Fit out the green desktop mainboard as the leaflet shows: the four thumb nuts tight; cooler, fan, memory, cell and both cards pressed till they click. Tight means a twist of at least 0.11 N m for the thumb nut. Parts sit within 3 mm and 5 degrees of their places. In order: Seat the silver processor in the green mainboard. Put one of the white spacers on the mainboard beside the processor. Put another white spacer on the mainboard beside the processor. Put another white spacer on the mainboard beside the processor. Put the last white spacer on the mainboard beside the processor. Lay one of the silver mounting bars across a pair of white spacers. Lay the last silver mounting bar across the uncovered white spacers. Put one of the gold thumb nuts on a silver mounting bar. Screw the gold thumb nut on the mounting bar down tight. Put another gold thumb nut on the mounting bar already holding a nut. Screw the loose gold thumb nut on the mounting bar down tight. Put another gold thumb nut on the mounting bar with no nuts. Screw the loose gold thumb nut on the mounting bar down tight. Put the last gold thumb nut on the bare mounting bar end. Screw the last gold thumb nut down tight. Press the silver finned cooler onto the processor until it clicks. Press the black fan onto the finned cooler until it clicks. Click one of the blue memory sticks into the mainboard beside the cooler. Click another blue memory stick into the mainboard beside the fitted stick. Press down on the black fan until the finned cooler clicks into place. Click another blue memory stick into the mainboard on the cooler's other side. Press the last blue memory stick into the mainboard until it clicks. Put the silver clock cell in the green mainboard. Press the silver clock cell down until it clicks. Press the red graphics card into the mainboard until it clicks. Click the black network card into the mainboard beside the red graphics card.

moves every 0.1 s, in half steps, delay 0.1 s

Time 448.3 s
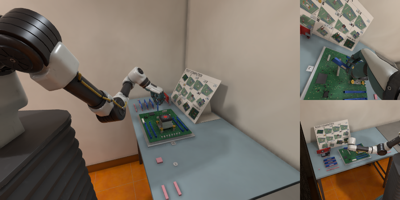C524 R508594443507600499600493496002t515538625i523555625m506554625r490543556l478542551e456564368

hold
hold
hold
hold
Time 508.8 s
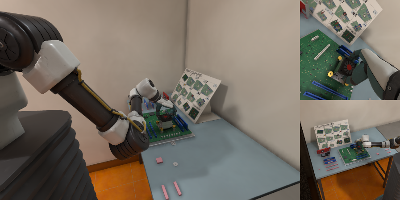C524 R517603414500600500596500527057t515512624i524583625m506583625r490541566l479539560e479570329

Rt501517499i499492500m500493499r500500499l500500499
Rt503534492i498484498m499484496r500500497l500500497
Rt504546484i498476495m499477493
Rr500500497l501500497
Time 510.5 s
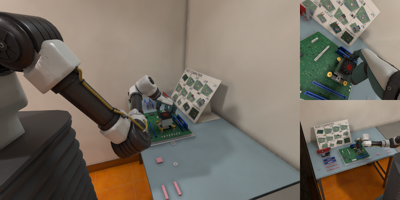C524 R517599414500600500596500527051t515515625i523581625m506581625r490542556l478541551e481569329

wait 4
R497498499
R497502499
R497506499
R497506499
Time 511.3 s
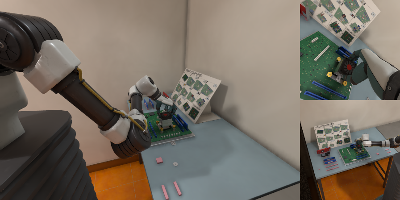C524 R517600414500600500596500527051t515515625i523581625m506581625r490542556l478541551e481569329

R497506499
R497506499t503546483i499475495r499501500l500501500
R497508499
R497508499
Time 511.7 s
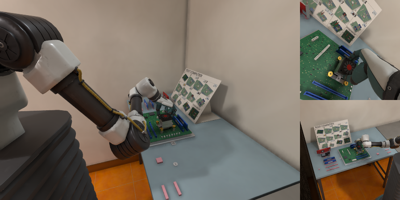C524 R517602414500600500596500527051t515515624i524581625m506581625r490542556l478542551e480569329

R497504499
R497494499
hold
hold
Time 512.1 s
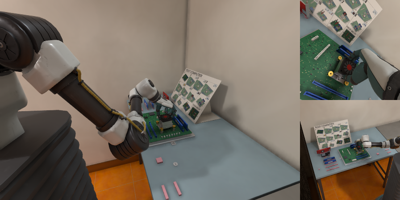C524 R517603414500600500596500527051t514515624i525581625m507581625r490543556l478542551e479570328

hold
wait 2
R497500499502498499500
R497504499
R497508499
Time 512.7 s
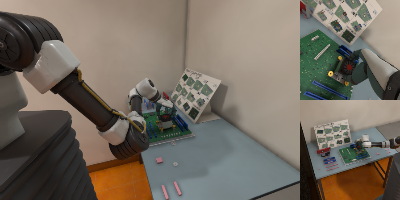C524 R517603414500600500596500527051t514515624i525581625m507581625r490543556l478542551e479570328

R497512499
R497516499t506546483
R497520499
R497522499
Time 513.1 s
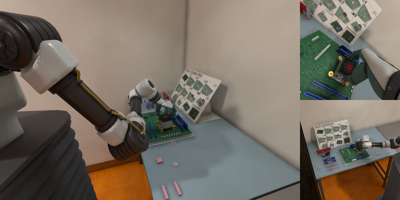C524 R517603414501600501596499528051t514515624i524581625m507581625r490543556l478542551e479570328

R497526499
hold
hold
hold
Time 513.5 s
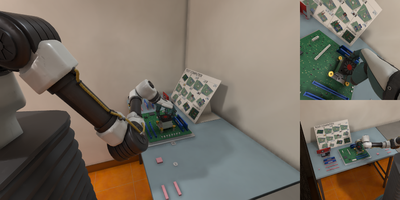C524 R517603414501600502596499528051t515515624i524581625m506581625r490543556l478542551e479570328

R497514499
R497506499
R497496499
R497490499
R497488499
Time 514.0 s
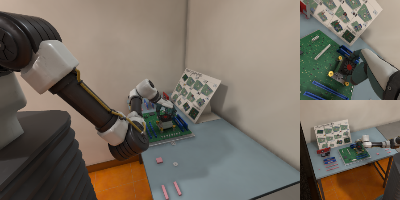C524 R517603414500600501596500528051t515515624i524581625m507581625r490543556l478542551e480570328

hold
hold
hold
hold
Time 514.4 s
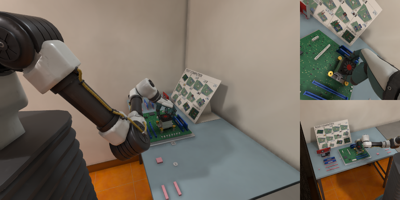C524 R517602414500600500596500528051t515515624i525581625m507581625r490543556l478542551e480569328

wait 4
R497490499
R497484499500504500500
R498480501
R498482501500506500500
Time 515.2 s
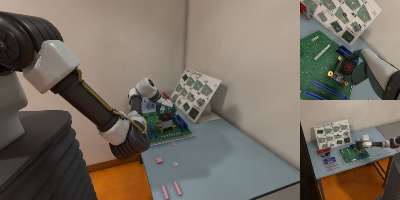C524 R517602414500600500596500527051t515515624i525581625m507581625r490543556l478542551e480569328

hold
R497492499
hold
hold
hold
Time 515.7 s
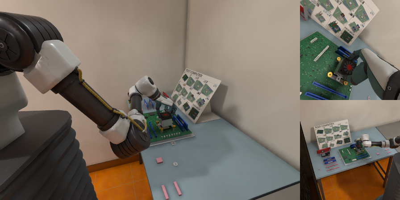C524 R517600414500600500597500525051t515515624i525581625m507581625r490543556l478542551e480569329

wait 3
R499496498
R499500498
R499504498t504546483
R497506499
R497506499
R497506499
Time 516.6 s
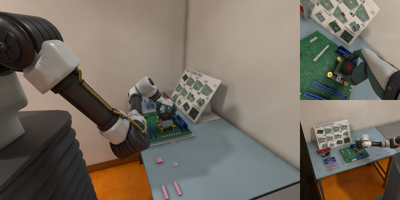C524 R517601414500600500597500525051t515515624i525581625m507581625r490543556l478542551e480569329

R497506499
R497506499
R497504499
hold
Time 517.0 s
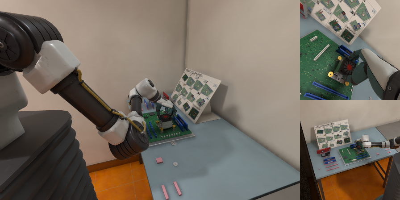C524 R517603414500600501597500525051t514515624i525581625m507581625r490543556l478542551e479570329

R497494499
hold
hold
hold
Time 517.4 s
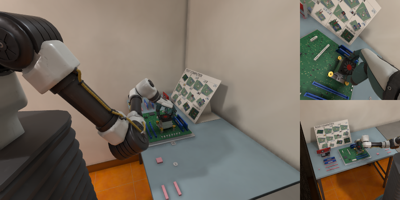C524 R517603414500600500597500525051t514515624i525581625m507581625r490543556l478542551e479570329

hold
hold
R497500499499502498500
R497504499
R497508499
